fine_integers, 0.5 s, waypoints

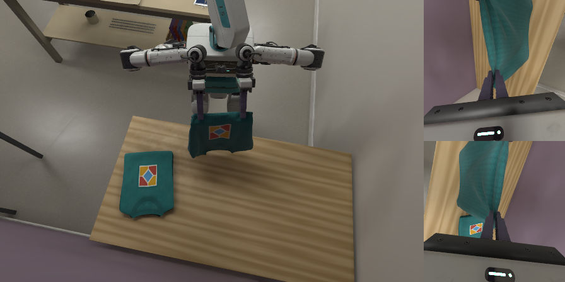R 462 -74 414, 62 5 -79, 78 7 62, 7. L 447 107 414, 61 6 -79, -78 -7 -62, 7. Base. Camera 984 -3 1384, -39 -2 -92, -4 100 0
46228,-7429,41448,17656,19216,6653,667,44657,10708,41406,-19056,17483,-5998,704,0,0,0

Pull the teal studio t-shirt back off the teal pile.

46270,-7260,41416,17666,19191,6634,604,44681,10841,41415,-19033,17505,-6019,564,116,-8,-1190
